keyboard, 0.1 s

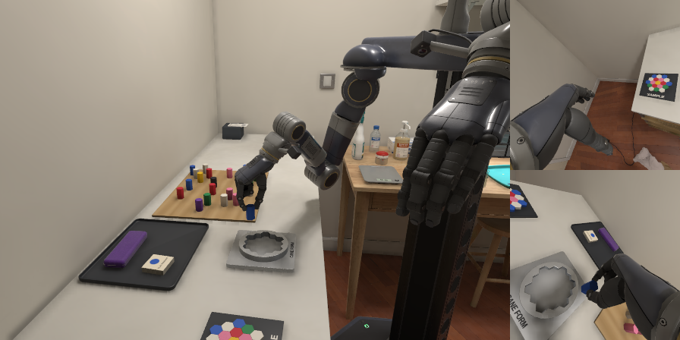R -15 411 842, 0 100 1, -95 0 -30, 7, tips 15 32 125, 15 64 125, 6 45 63, -10 43 56, -22 42 51. L 213 169 373, 0 100 0, 79 0 62, 96, tips 15 12 123, 21 -106 124, 4 -106 125, -13 -107 122, -28 -104 102. Base. Camera 522, 0 34 94, 100 1 0

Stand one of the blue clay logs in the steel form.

R> a1 f11 s6 q1 x7
